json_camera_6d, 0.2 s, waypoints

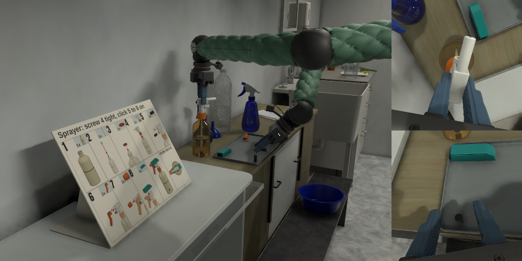R 238 64 1481, -70 62 35, 23 -27 93, 44. L 25 -116 1514, 0 96 28, 42 25 -87, 17. Base. Camera 535, 0 -96 -28
{"right": {"position": [0.238, 0.064, 1.481], "rotation": [-0.677, -0.735, -0.045, 0.232, -0.270, 0.935], "gripper": 0.044}, "left": {"position": [0.025, -0.116, 1.514], "rotation": [0.909, -0.118, 0.399, 0.416, 0.254, -0.873], "gripper": 0.017}, "base": [0.000, 0.000, 0.000]}

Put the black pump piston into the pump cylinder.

{"right": {"position": [0.239, 0.066, 1.477], "rotation": [-0.679, -0.733, -0.040, 0.237, -0.270, 0.933], "gripper": 0.044}, "left": {"position": [0.026, -0.117, 1.514], "rotation": [0.909, -0.117, 0.399, 0.416, 0.256, -0.873], "gripper": 0.000}, "base": [0.000, 0.000, 0.000]}
